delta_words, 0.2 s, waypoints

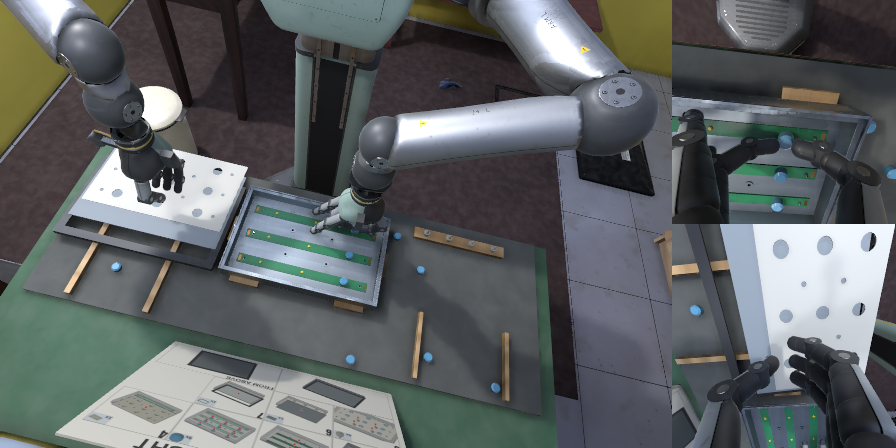R -275 661 410, 0 100 -1, 22 1 98, 10, tips 0 -15 145, 23 13 146, 0 13 146, -23 13 146. L 119 735 381, 0 100 0, 98 0 -18, 11, tips 0 17 129, 23 -92 138, 0 -12 131, -23 -86 142. Base. Camera 1608, 9 88 47, 99 -11 0

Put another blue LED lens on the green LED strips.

R right 0 open 1t500499501i500501500m500501500r500501500 L down 8 away 1 tipaway 0 close 11t500495497i500499500m500506497r500500500 B500500500
